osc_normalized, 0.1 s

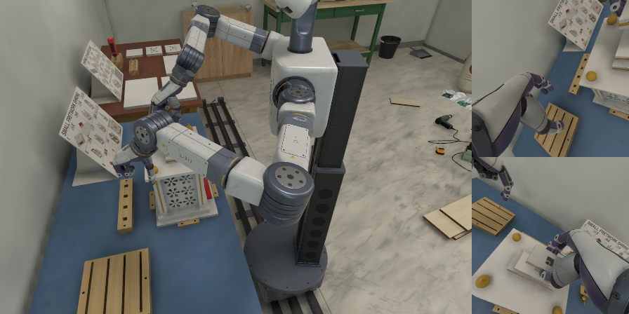R 474 143 354, -6 14 -99, 95 32 -2, 37, tips 17 21 124, 23 73 125, 6 73 125, -11 43 56, -22 42 50. L 498 381 328, 0 0 -100, -94 34 0, 67, tips 15 -6 124, 24 -88 126, 6 -88 125, -10 -40 66, -21 -39 60. Base. Camera 171 980 895, 7 -78 -63, -100 -8 -1

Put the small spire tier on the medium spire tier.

[-0.001, -0.001, -0.076, 0.000, 0.000, 0.000, 0.54, 0.000, 0.000, 0.000, 0.000, 0.000, 0.000, 0.000, 0.000, 0.000, 0.000, 0.000, 0.000, 0.000, 0.000, 0.000, 0.000, 0.000, 0.000, 0.000, 0.000, 0.000, -0.39, 0.000, 0.000, 0.000, 0.000, 0.000, 0.000, 0.000, 0.000, 0.000, 0.000, 0.000, 0.000, 0.000, 0.000, 0.000, 0.000, 0.000, 0.000]
